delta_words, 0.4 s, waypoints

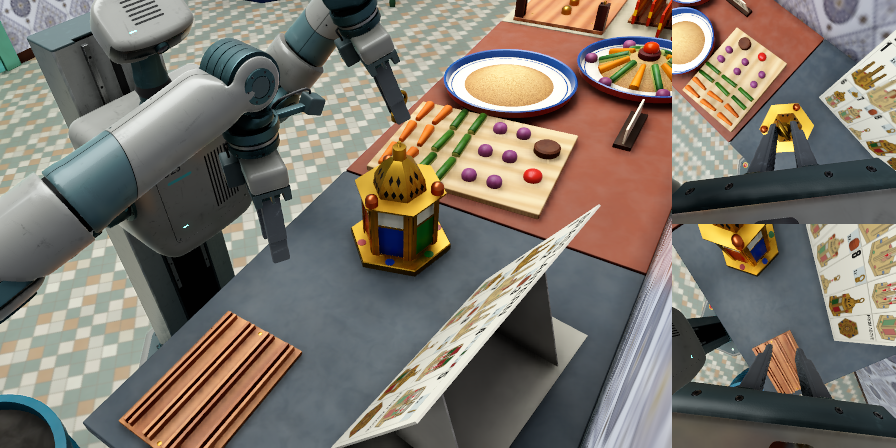R -132 554 583, 0 100 0, 35 0 -94, 42. L 63 499 824, 33 94 9, 27 0 -96, 24. Base. Camera 794, -5 67 74, 100 8 0

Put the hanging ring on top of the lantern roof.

R right 0 L right 1 down 30 near 1 tipaway 0 close 24 B500500500
